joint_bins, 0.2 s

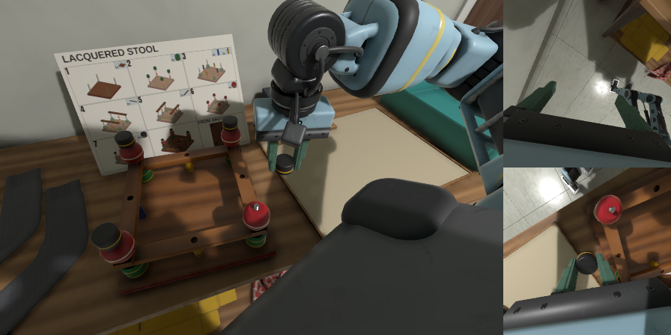R joints 127 66 -81 132 -78 99 -80, 380 -280 169, 1 0 -100, 56 83 0, 34. L joints -16 72 69 118 89 -115 12, 303 547 156, 0 0 -100, 0 -100 0, 110. Torso joints 367. Base. Head -39 47. Camera 190 -50 468, 53 -43 -73, -63 -78 0

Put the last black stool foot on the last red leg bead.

133 109 127 135 136 125 136 57 127 127 126 128 127 130 128 255 131 128 128 128 128 128
